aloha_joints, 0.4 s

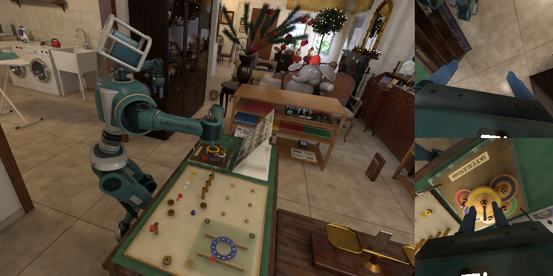R joints 88 42 -94 100 -92 85 -62, 469 -177 98, 0 0 -100, 86 51 0, 36. L joints 142 88 -119 128 -74 107 -133, 300 360 242, -1 0 -100, -9 100 0, 110. Torso joints 365. Base. Camera -107 -1097 714, 44 76 -47, 89 -46 9
[2.472, 1.530, -2.069, 2.233, -1.283, 1.867, -2.317, 1.00, 1.537, 0.728, -1.635, 1.742, -1.612, 1.489, -1.089, 0.33, 0.365, 0.000, 0.000, 0.000]

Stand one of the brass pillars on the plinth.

[2.466, 1.534, -2.075, 2.239, -1.292, 1.859, -2.316, 1.00, 1.638, 0.814, -1.581, 1.809, -1.521, 1.593, -1.084, 0.33, 0.369, 0.000, 0.000, 0.000]
